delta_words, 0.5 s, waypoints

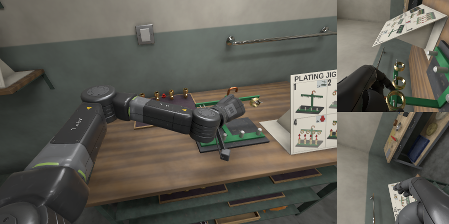R 412 -21 75, 16 -10 98, 90 43 -10, 96, tips 15 -12 123, 21 106 124, 4 106 125, -13 107 122, -28 104 102. L 202 344 427, 13 60 79, -92 37 -13, 23, tips 15 -20 124, 15 -70 125, 6 -45 63, -10 -42 56, -22 -42 51. Base. Head 33 32. Camera 1317, -4 61 79, 100 6 0

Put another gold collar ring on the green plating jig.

R left 1 tipaway 0 L left 5 down 1 away 34 tipaway 0 close 15t500487498i502511497m500500500r500500500l500500500 B500500499 E499500
